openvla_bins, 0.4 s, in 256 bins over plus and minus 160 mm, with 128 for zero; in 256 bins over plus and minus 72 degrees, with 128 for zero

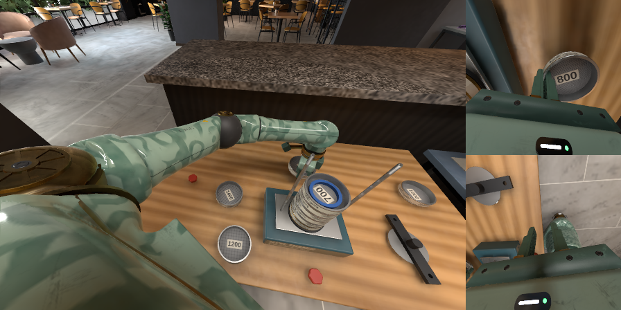R 455 311 264, 1 67 74, 1 74 -67, 30. L 263 78 611, 1 67 74, 48 -65 58, 3. Base. Camera 575, 0 -67 -74

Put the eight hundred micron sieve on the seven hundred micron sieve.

128 128 128 128 128 128 70 128 119 118 128 128 128 0 128 128 128
